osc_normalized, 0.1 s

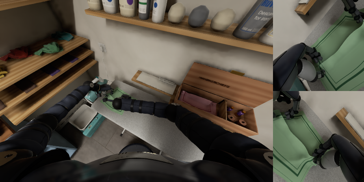R 483 100 924, 0 0 -100, 98 -22 0, 0, tips 15 36 125, 25 49 125, 6 50 126, -10 43 56, -22 42 51. L 584 248 906, 0 0 -100, -66 75 0, 27, tips 15 -26 124, 24 -68 126, 6 -68 126, -10 -40 67, -22 -39 59. Base. Head 0 54. Camera 123 0 1603, 58 0 -81, 0 -100 0

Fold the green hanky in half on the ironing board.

[0.000, 0.000, 0.000, 0.000, 0.000, 0.000, 0.99, 0.000, 0.000, 0.000, 0.000, 0.000, 0.000, 0.000, 0.000, 0.000, 0.000, 0.000, 0.000, 0.000, 0.000, 0.000, 0.000, 0.000, -0.013, 0.000, 0.000, 0.000, 0.43, 0.000, 0.000, 0.000, 0.000, 0.000, 0.000, 0.000, 0.000, 0.000, 0.000, 0.000, 0.000, 0.000, 0.000, 0.000, 0.000, 0.000, 0.000, 0.000, 0.000]
